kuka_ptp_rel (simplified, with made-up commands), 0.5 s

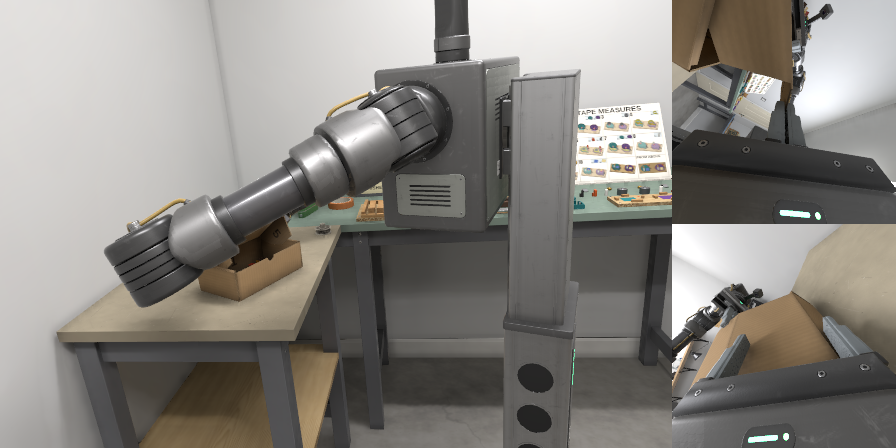R joints 74 31 -109 80 10 29 -64, 610 -28 990, 14 97 -21, 70 -25 -67, 103. L joints 62 47 -82 88 -16 57 -13, 520 134 1054, -15 -99 0, 36 -5 93, 2. Torso joints 795. Base. Camera -197 921 1365, 48 -83 -30, -88 -47 -10

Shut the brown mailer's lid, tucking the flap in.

R: PTP_REL {A1 0.09, A2 -0.05, A3 -0.47, A4 0.04, A5 0.47, A6 0.07, A7 -1.98}
R: GRIP(102.9)
L: PTP_REL {A1 1.79, A2 -1.07, A3 -9.61, A4 -2.51, A5 10.47, A6 1.39, A7 -39.17}
L: GRIP(0.0)
